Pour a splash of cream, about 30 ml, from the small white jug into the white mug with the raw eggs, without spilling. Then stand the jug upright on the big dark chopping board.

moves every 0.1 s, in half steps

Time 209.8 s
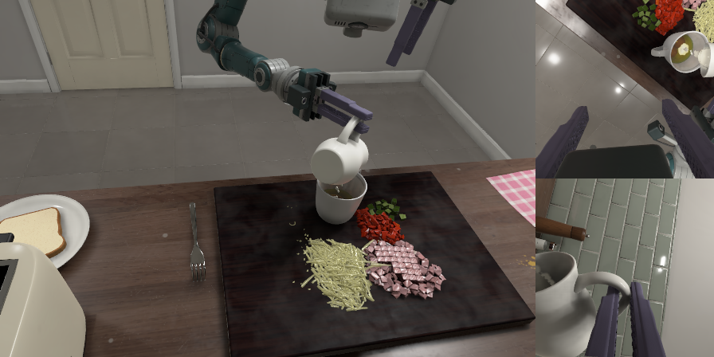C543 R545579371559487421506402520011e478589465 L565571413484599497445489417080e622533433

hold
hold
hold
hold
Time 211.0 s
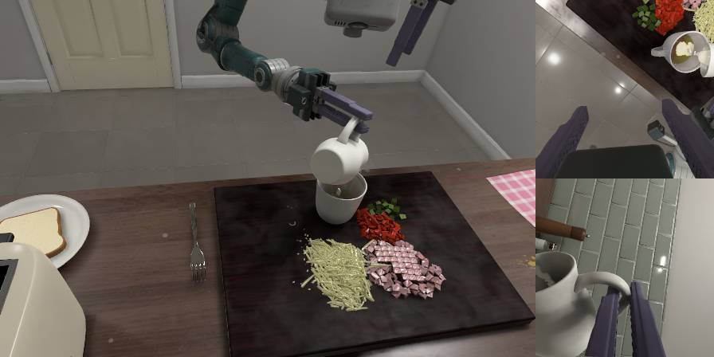C543 R545579371559487421506402520011e478589465 L565571413484599497445489417080e622533433

hold
hold
hold
hold
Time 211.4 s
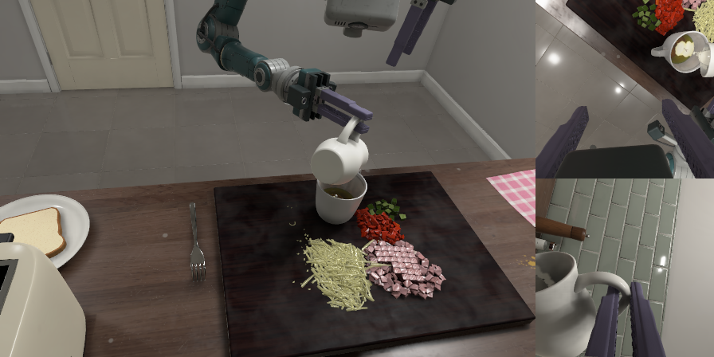C543 R545579371559487421506402520011e478589465 L565571413484599497445489417080e622533433

hold
hold
hold
hold
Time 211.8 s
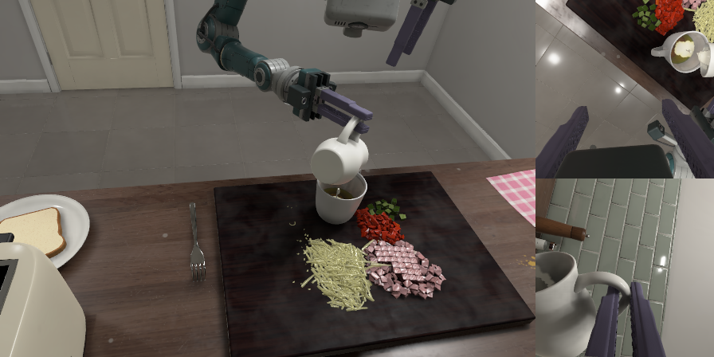C543 R545579371559487421506402520011e478589465 L565571413484599497445489417080e622533433

hold
hold
hold
hold
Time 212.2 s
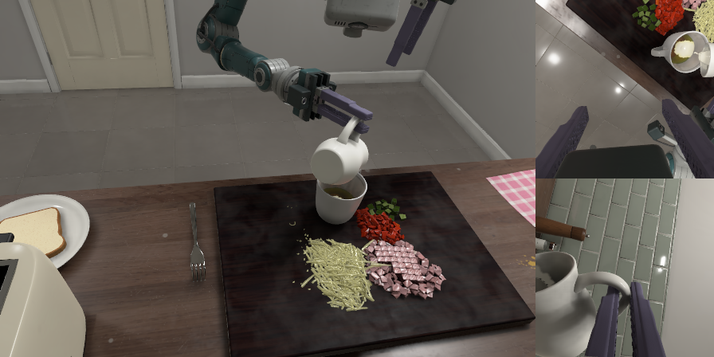C543 R545579371559487421506402520011e478589465 L565571413484599497445489417080e622533433

hold
hold
hold
hold
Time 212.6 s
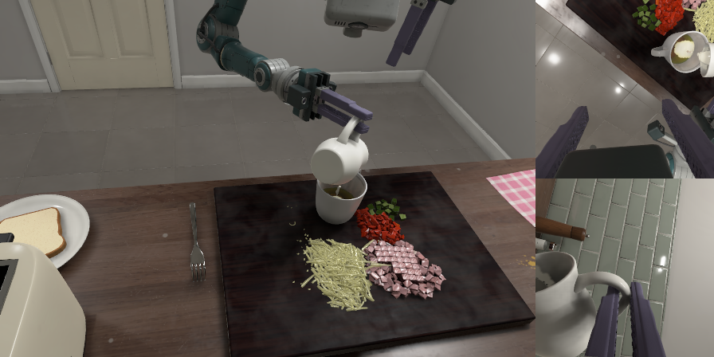C543 R545579371559487421506402520011e478589465 L565571413484599497445489417080e622533433

hold
hold
hold
R492500486512500492500
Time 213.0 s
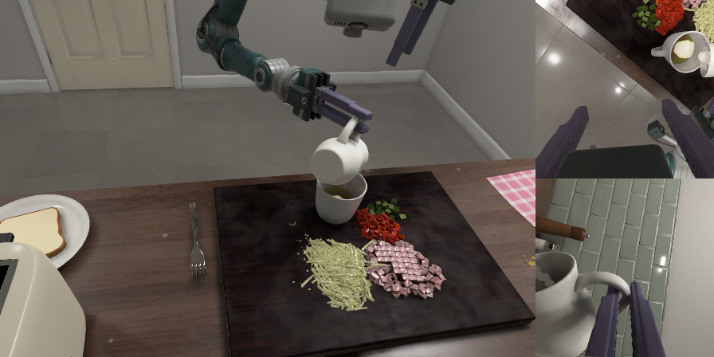C543 R545579371559487421506402520011e478589465 L565571413484599497445489417080e622533433

R482502474526500482500
R475504465533500478500e497496482
R476508467533502476500e502498487
R478510469531502477500e504496484
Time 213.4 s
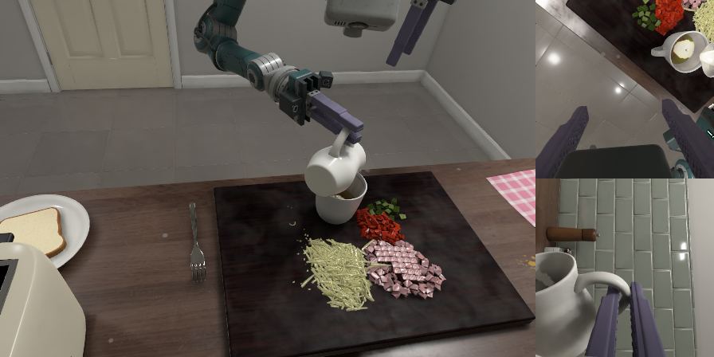C543 R540580365558496418490401497011e477588461 L565571413484599497445489417080e622533433

R478512469533500476500e499494482
R477512469533500476500e496492478
R479512471533500476500e493492477
R479510471533502476500e495492476
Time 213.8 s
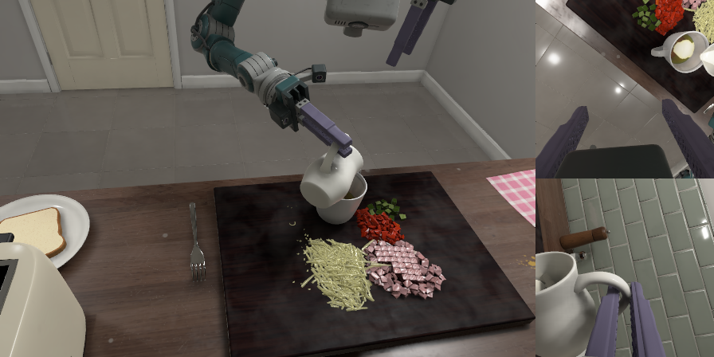C543 R536583359558505419473407475011e476586457 L565571413484599497445489417080e622533433

R479506471533502476500e495492476
R480502475533500476500e498492478
R483498476533500476500
R483498478533500476500
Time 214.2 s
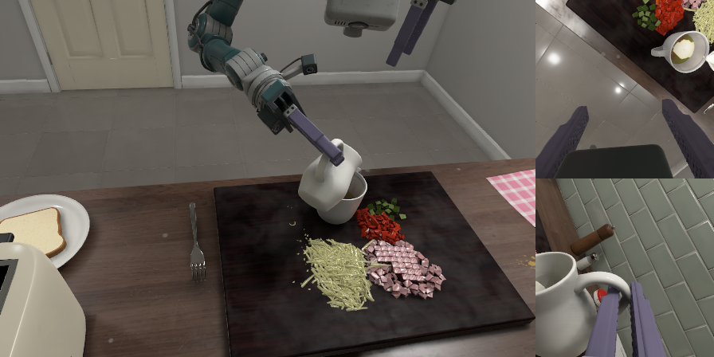C543 R532583354560514421459421455011e475585452 L565571413484599497445489417080e622533433

R484498482533502476500e491486476
R480496483533502476500e485482477
R477496486533502476500e488484481
R473496487532502474500e491488484
